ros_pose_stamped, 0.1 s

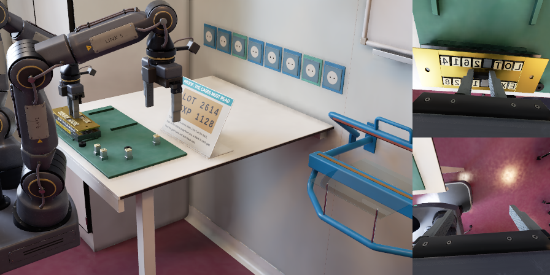R 294 -421 338, 0 0 -100, 0 -100 0, 110. L 370 315 70, -1 -1 -100, 0 -100 1, 30. Base. Camera -364 -1476 818, 55 73 -41, 80 -60 1
right_pose: {position: {x: 0.2944, y: -0.4209, z: 0.3378}, orientation: {x: -1.000, y: 0.000, z: 0.001, w: 0.001}}
right_gripper: {position: 0.1100}
left_pose: {position: {x: 0.3704, y: 0.3152, z: 0.0700}, orientation: {x: 1.000, y: 0.000, z: -0.003, w: 0.006}}
left_gripper: {position: 0.0295}
base: {forward: 0.0000, left: 0.0000, turn_left: 0.000}

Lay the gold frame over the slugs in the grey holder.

right_pose: {position: {x: 0.2944, y: -0.4209, z: 0.3377}, orientation: {x: -1.000, y: 0.000, z: 0.001, w: 0.001}}
left_pose: {position: {x: 0.3701, y: 0.3146, z: 0.0644}, orientation: {x: 1.000, y: -0.001, z: -0.002, w: 0.007}}
left_gripper: {position: 0.0202}
